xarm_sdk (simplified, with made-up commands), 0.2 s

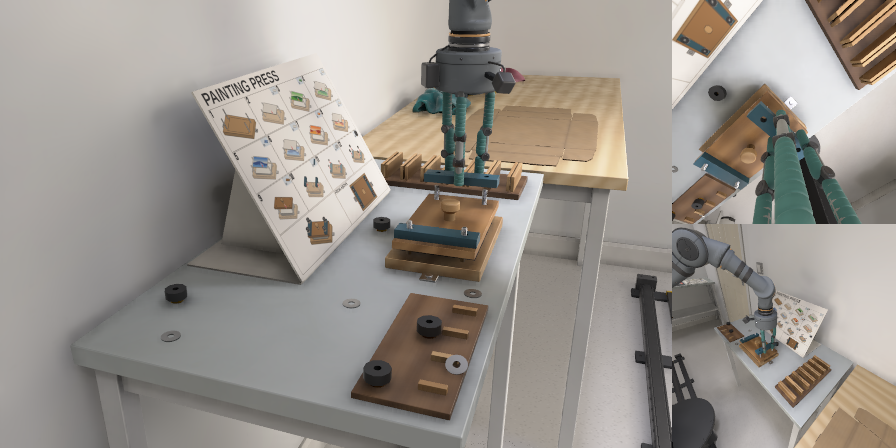R 562 -298 95, -1 1 -100, -1 -100 -1, 40. Base. Camera 386 721 416, 34 -86 -37, -93 -36 -2
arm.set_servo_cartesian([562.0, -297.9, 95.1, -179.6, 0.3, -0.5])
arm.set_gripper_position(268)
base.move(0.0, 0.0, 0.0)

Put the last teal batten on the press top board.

arm.set_servo_cartesian([561.4, -298.9, 92.6, -180.0, -0.2, -0.8])
arm.set_gripper_position(206)
base.move(0.0, -0.2, 0.0)
